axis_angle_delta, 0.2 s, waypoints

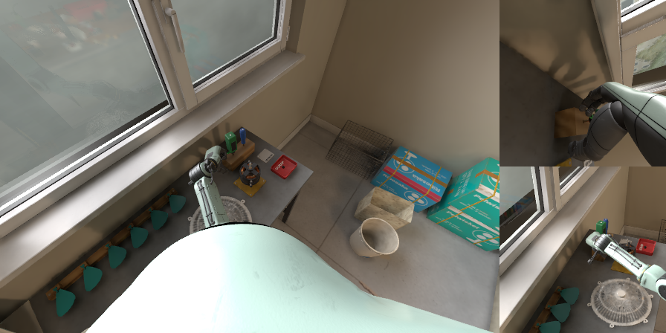R 699 43 103, 23 -48 -85, 97 14 18, 68, tips 19 13 148, 31 100 150, 8 100 150, -13 48 80. Base. Head -8 56. Camera 101 -9 935, 56 -7 -83, -13 -99 0

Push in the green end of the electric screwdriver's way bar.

position: 0.7 -1.5 0.0; thumb: 0.0 0.0 0.0; index: 0.0 0.0 0.0; middle: 0.0 0.0 0.0; ring: 0.0 0.0 0.0
base: 0.0 0.0 -0.1
head: -0.1 0.0
